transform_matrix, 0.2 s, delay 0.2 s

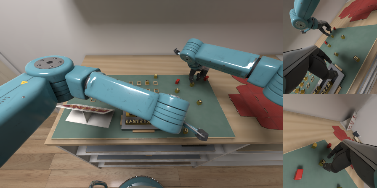R 597 -280 68, 0 1 -100, 34 -94 -1, 11, tips 15 28 125, 15 66 125, 6 43 74. L 363 -105 104, 0 1 -100, -94 33 0, 19, tips 15 -23 125, 15 -70 126, 6 -44 74. Base. Head 0 52. Camera 143 0 520, 62 0 -78, 0 -100 0
right matrix: 0.941 0.338 -0.003 0.597 0.338 -0.941 0.006 -0.280 0.000 -0.006 -1.000 0.068; gripper: 0.011; thumb: 0.015 0.028 0.125; index: 0.015 0.066 0.125; middle: 0.006 0.043 0.074
left matrix: -0.331 -0.944 0.001 0.363 -0.944 0.331 0.007 -0.105 -0.007 0.001 -1.000 0.104; gripper: 0.019; thumb: 0.015 -0.023 0.125; index: 0.015 -0.070 0.126; middle: 0.006 -0.044 0.074
base: 0.000 0.000 0.000
head: -0.002 0.900

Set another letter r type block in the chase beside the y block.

right matrix: 0.940 0.342 0.001 0.597 0.342 -0.940 0.004 -0.279 0.002 -0.003 -1.000 0.067; index: 0.015 0.065 0.125
left matrix: -0.283 -0.959 -0.003 0.337 -0.959 0.283 -0.004 -0.179 0.005 0.002 -1.000 0.075; index: 0.015 -0.070 0.125; middle: 0.006 -0.043 0.073
head: -0.005 0.900
